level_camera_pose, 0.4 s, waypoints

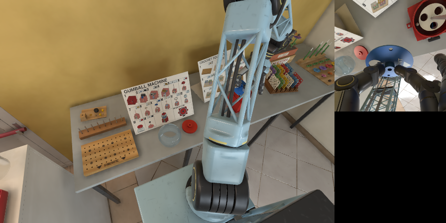R 423 634 671, -25 96 -9, 97 24 -8, 17, tips 0 -22 176, 30 95 176, 0 18 178, -30 103 173. Base. Camera 921, 0 80 60, 100 0 0
R606658418475596491597524492017t500500500i500500500m500500500r500500500 B500500500

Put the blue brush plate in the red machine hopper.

R613653425468594486576517438003t500506498m500491497r500505496
